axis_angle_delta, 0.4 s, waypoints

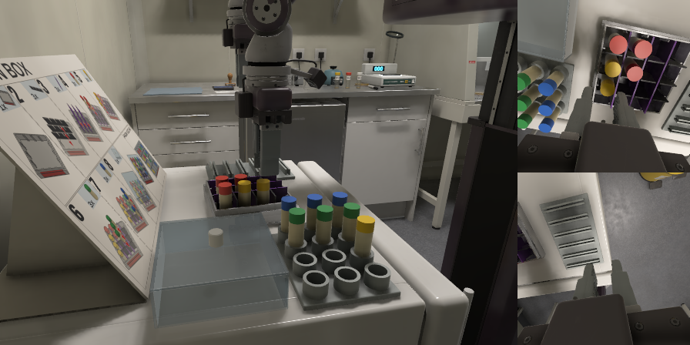R 450 -211 202, 0 0 -100, 1 -100 0, 22. L 464 96 101, 0 0 -100, 6 -100 0, 31. Base. Camera 577 602 276, -18 -92 -34, -98 20 0

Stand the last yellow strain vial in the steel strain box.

right position: 0.0 0.1 0.0; rotation: -0.76 -0.65 0.00 0.1
left position: -8.0 13.5 0.4; rotation: -0.07 0.16 -0.99 2.7
base: 0.0 0.0 0.0
